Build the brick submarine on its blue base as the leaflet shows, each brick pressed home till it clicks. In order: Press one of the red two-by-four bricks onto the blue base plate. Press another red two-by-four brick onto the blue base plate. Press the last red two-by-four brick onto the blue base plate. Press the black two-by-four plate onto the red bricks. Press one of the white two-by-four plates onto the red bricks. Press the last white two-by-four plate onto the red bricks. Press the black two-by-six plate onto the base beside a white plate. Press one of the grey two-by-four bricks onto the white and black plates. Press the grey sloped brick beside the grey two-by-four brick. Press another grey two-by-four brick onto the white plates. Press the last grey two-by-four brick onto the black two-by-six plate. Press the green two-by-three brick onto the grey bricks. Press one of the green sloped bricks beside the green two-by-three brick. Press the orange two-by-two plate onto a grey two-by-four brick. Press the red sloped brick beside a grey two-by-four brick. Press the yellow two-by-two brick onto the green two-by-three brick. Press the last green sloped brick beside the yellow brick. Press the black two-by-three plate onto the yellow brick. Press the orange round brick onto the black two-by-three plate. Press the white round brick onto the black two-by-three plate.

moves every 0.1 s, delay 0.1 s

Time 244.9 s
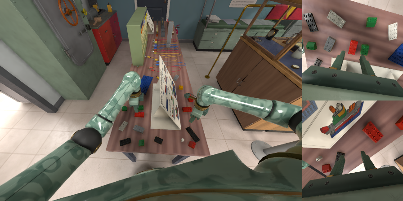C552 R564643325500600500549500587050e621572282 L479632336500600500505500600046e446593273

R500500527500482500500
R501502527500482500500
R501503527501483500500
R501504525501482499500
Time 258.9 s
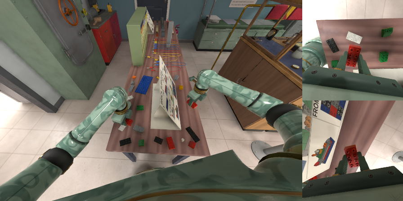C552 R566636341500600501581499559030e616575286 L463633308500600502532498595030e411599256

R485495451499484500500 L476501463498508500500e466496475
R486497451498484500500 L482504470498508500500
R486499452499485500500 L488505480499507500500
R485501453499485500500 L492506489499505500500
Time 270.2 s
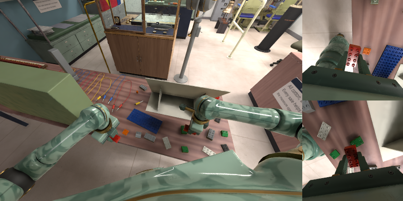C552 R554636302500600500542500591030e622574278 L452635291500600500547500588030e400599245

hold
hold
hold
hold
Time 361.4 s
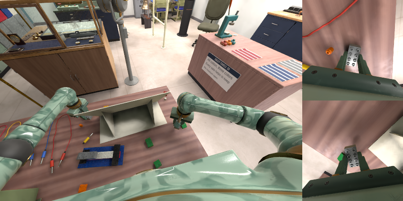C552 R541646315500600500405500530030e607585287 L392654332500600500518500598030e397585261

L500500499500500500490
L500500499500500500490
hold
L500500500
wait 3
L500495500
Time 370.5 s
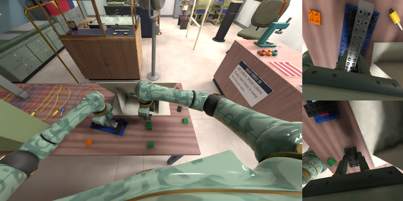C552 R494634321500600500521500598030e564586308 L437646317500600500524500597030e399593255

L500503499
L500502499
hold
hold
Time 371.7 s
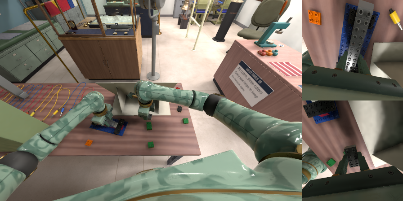C552 R494634321500600500521500598030e565585308 L437646317500600500524500597044e399593254

hold
L500499499
R493501498 L500492499
R484503496500501500500 L500483499
R474503494 L492474496500498500500
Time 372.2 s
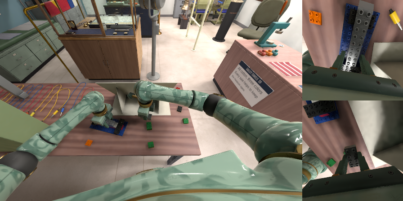C552 R492634320500600499521501598030e561586308 L437643316500600500524500597044e398592255

R465502492 L482469491500495500500
R458502491501501500500 L470474485499493499500
R455503490 L460482480499493500500
R454505489 L460492480500493500500
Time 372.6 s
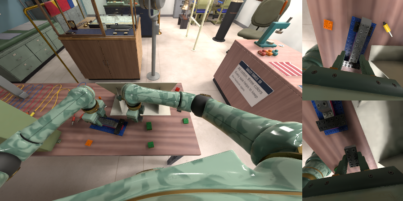C552 R478636317500600500523500597030e549585307 L430633313500600500517500598044e390586252

R454507489 L467499483500493500500
R461509491500501501500 L478504489499494500500e490499482
R471512494 L487506494499496500500
R482512496 L494504497
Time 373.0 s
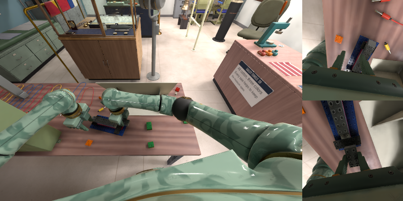C552 R458639313501600499524500597030e528584300 L415632305500600500507500600044e382583240

R491510498 L499501499500499501500
R497508499 L501500499
R499506500
R500503500
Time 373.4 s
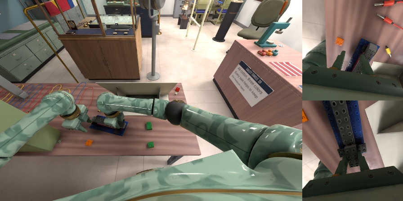C552 R454644312500600500524500597030e525585298 L414633305500600500505500600044e382583240

hold
hold
hold
hold
R497501500
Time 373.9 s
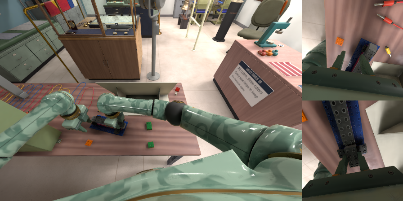C552 R454644312500600500524500597030e525585298 L414633305500600500505500600044e382583240

R494502501501500500500
R495501501
R499501500
R500502500
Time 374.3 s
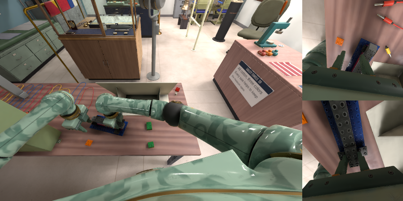C552 R452645312500600501524499597030e523584297 L414633305500600500505500600044e382583240

R500504500
R500505499
R500507499
R501510499
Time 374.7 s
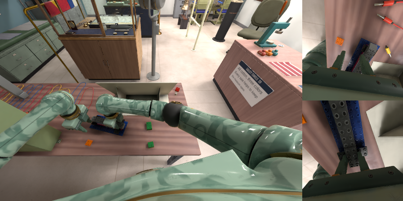C552 R452647313500600501523499597030e522585297 L414633305500600500505500600044e381583240

R501510499
hold
hold
R501506499
R501503499500500500500
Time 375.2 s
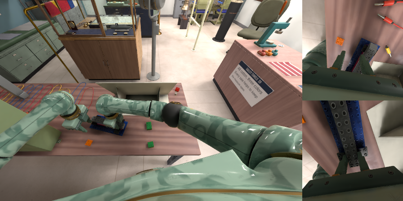C552 R452647313500600501523499597030e522585297 L414633305500600500505500600044e381583240

R501502499
hold
hold
R500500500
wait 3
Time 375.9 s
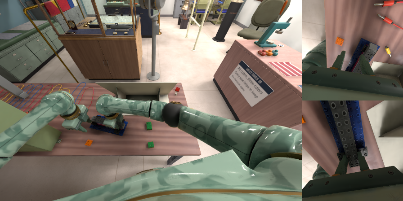C552 R452647312500600501523499597030e522585296 L414633305500600500505500600044e382583240

R500500499500500500514
hold
hold
R501499500
R501496500
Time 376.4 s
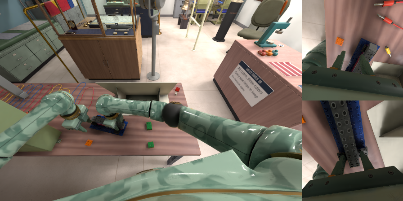C552 R452647312500600501523499597044e522585296 L414633305500600500505500600044e382583240

R500488500
R505480498500498500500
R519477495500493500500
R532479494500489500505 L504500500500503500505
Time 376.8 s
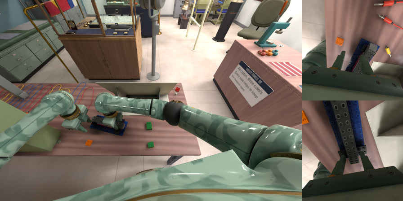C552 R453642312500600501522499598044e524584298 L414633305500600500505500600044e382583240

R542482495499488500500 L512501501500509500500
R547486497499488499500 L520502502500515500500
R550489500500488499500 L528503503500517500500
R551491501500487499500 L535503504500518499500
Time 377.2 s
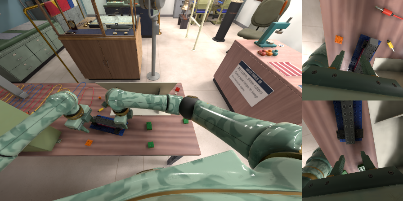C552 R470634310500600501505499600049e542585305 L419634305500600500518500598049e383584242

R551492501499487499500 L540503504500518500500
R551493502499487499500e548499502 L543504504500517500500
R551495504499488499500 L543503504500517500500
R552497505500488499500 L543503504500517499500e527511519
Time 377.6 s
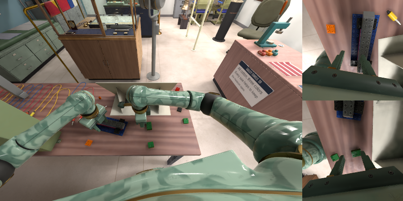C552 R491630311499600501486499599049e563585308 L435635307500600500543500590049e391588250

R551497505500487499500 L543502505501517499500e529511518
R551497505500487499500 L543502504501517500500e529509518
R551498506499487499500 L543503504500517500500
R551499507499488500500 L543503505500517500500
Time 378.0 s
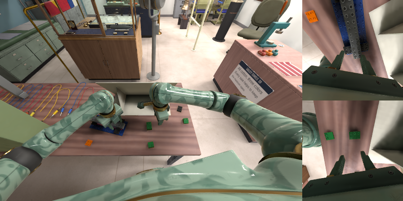C552 R513628313500600501468499595049e584583305 L454636310500600500565500576049e403592259

R550500508500488500500 L543503505500518500500
R550501509500488499500 L543504504500518499500
R549502510500488499500e537490475 L543505504501517499500e536506510
R546504511500487500500 L543506504501517499500e538506508
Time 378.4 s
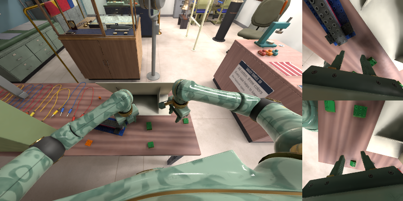C552 R535628317500600500451500587049e604578296 L473638312500600499583501556049e417594267

R537505511500487500500 L542508504500517500500
R527505511500489499500 L538510504500517500500
R516504509500491499500 L531512503501517499500
R508503507501494500500 L522512502501516499500
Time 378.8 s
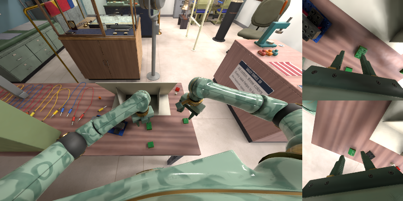C552 R552631323500600500434500575049e615574287 L493642314499600499596501529049e436595271

R502502503500497500500 L513510501501513499500
L506507500500508499500
L501506500500503500500
L500504500
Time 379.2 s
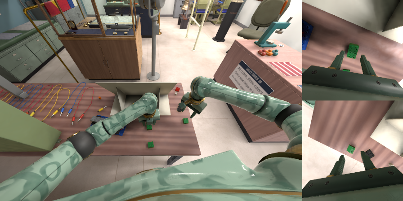C552 R553631324500600500431500572049e615574287 L498647315500600500599500513049e440595271

R500499499
hold
hold
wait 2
L499505500
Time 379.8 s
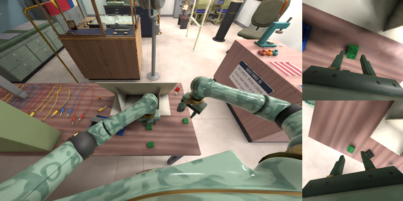C552 R553631324500600500431500573049e615574287 L498647315500600500599500513049e440596271

L499510501
L499511500
L500510500
L500508499
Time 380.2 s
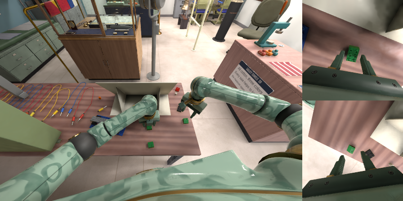C552 R553631324500600500431500573049e615574287 L497652315500600500599500513049e441597270

L500505500
hold
L500500500
L500500499500500500460
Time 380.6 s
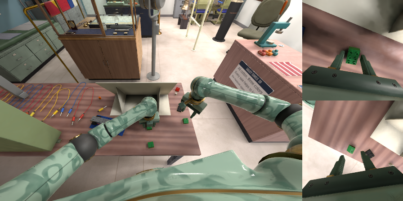C552 R553631324500600500431500573049e615574287 L498654315500600500599500513049e441597269

L500500499500500500460
L500499500500500500460
L500499500500500500490
L500499500500500500490
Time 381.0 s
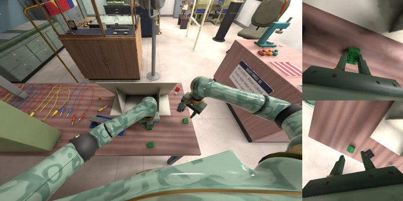C552 R553631324500600500431500573049e615574287 L498654315500600500599500513030e441597269

L500500499500500500490
hold
hold
L500499500
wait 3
L500495500
L499490500500499500500
L494485500500492500500
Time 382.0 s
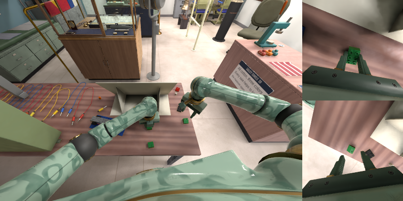C552 R553631324500600500431500573049e615574287 L498653315500600500599500513030e441597270

R499500499501499500500 L488480500500485500500
R492502494501492500500 L477478501500482500500
R484503488500486500500 L468477501500482500500
R474504482500483500500 L462481501500482500500e470498496
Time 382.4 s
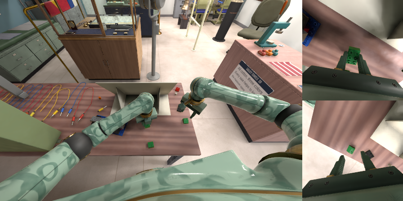C552 R551632322500600500426500567049e614576288 L490644316500600501594499534030e432596270

R467505478500482500500 L458484502499481500500e469497495
R463506474500482500500 L456488502499481501500
R461505473500482500500 L456490502500482501500
R459505471500482500500 L456493502500482500500
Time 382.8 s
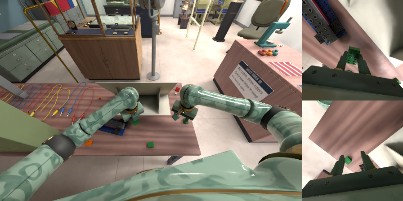C552 R537635312500600500410500545049e604584292 L472637316500600501581500559030e417594267

R458505471500482500500 L456494502499481500500
R459506471500482500500e463521507 L456496502499481500500
R459507472500482500500e461520505 L456497502500482500500
R459509471500483500500e460519502 L455500501500482501500
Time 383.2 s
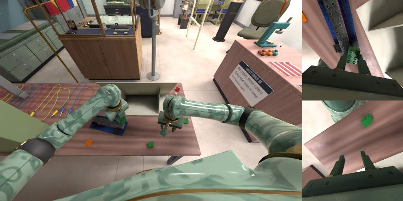C552 R521637301500600500402500522049e592590295 L455635317501600500563500577030e407591263

R461511473500483500500e461518499 L457501501500481501500
R469514478500482501500 L463503501500481500500
R477515483500483501500 L471504501500483500500e489501489
R486514489500486500500 L481505501500486501500
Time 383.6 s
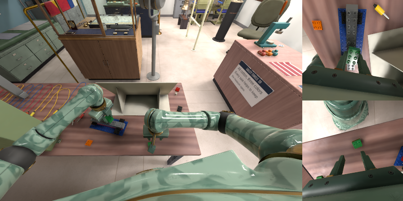C552 R504643289500600500400500491049e574599293 L436636318501600500536500593030e397590256

R493510495500490500500 L489505501500490501500
R498507498500495501500 L495504500500494500500
R500505499 L499504499500498500500
R500502500500500500500
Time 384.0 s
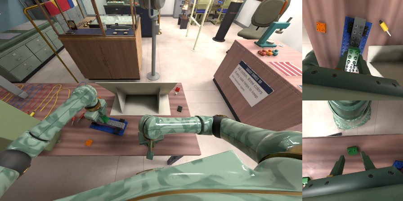C552 R501647287500600500402500479049e572601291 L431638318500600500523500597030e396590254

R500500500
hold
hold
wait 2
L500502500
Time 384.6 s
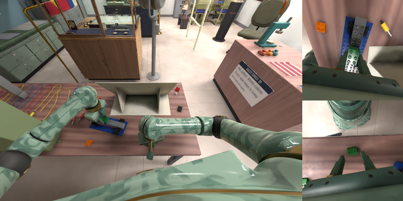C552 R501647287500600500402500479049e572601291 L431638318500600500524500597030e396590254

L500504501
L500504500501500499500
L500503500
L500505500
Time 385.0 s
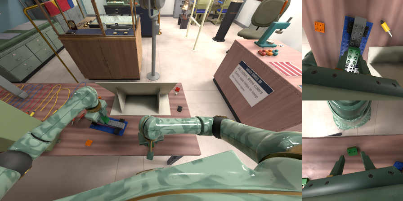C552 R501647287500600500402500479049e572601291 L431640318501600501524499597030e397591253

R500501500 L500507500
R500506500 L500509500
R500511499 L500510500
R500513499 L500510500
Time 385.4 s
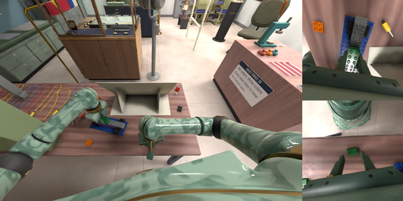C552 R501649287500600500402500479049e572602291 L431641318501600501524499597030e397592254

R500512500
R499509501 L500506500
R499507501 L500502500
hold
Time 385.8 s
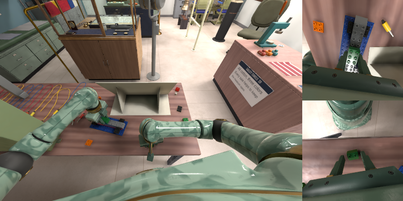C552 R501654287500600500402500479049e573604289 L431641318501600501524499597030e397591254

L500501500
R500499500500500500460
R500500500500500500460
R500500500500500500460
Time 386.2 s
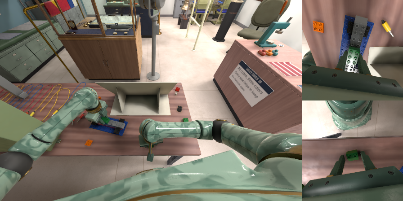C552 R501654287500600500402500479047e573604288 L431641318501600501524499597030e397591253

R500500500500500500490
R500500500500500500490
R500500500500500500490
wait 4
L500501500500500500514
hold
hold
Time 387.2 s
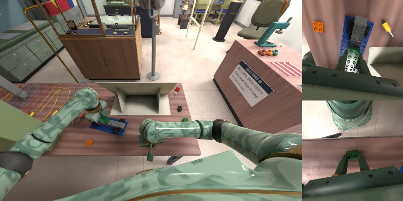C552 R501654287500600500402500479030e573604288 L431641318501600501524499597036e397591253

hold
R500498500 L500494499
R500493500 L500485499
R500490500500504500500 L498477494
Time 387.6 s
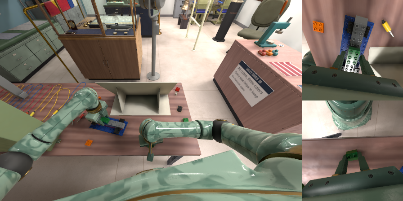C552 R501654287500600500402500479030e573603289 L431639318501600501524499597044e396590254

R500490500500511500500e499500499 L496473482500501501500
R499488500500516500500 L493476470500502501505
R499485500500518500500 L491482459499502500500
R498483502500517500500 L490488453499503499500e474490467
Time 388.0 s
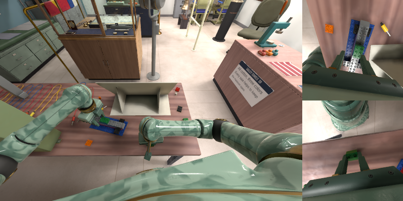C552 R501650287500600500400500493030e572603289 L429630311500600502525499597049e389586250

R497482504500517500500 L489492451499503500500e476491462
R497483504500517500500 L489497450499502500500e478490461
R496484505500517500500 L489501450499502500500
R495485506499517500500 L490504455499502500500
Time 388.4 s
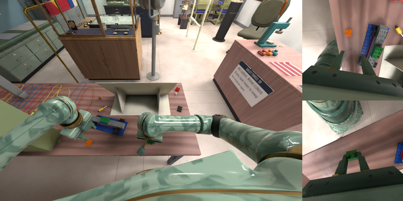C552 R500642288500600500402500520030e571600293 L425627290500600501528499596049e379582234

R494484507499518500500 L491505462499502500500
R494485508500518500500 L494506472499502500500
R494487510500517500500e492490510 L496507483499502500500
R493489511500517500500e492492509 L498505492
